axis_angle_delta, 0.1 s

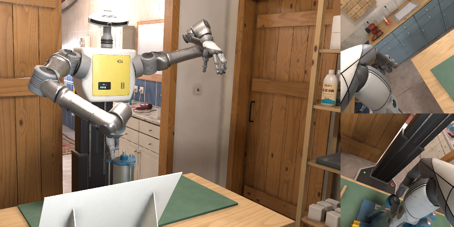R 529 -191 183, 1 2 -100, -97 24 0, 7, tips 17 34 122, 18 67 123, 7 47 76, -11 44 67. L 521 340 553, 0 0 -100, -100 0 0, 104, tips 9 10 133, 25 -112 135, 7 -113 135, -11 -113 131. Base. Camera 1878 -829 626, -81 56 -16, 56 83 4

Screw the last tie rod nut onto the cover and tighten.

right position: -0.2 0.1 0.0; rotation: -0.03 0.01 1.00 28.5; gripper: 0.7; thumb: 0.0 0.0 0.0; index: 0.0 0.0 0.1; middle: 0.0 0.0 0.3; ring: 0.0 0.0 0.3
left position: 0.0 0.0 0.0
base: 0.0 0.0 0.0
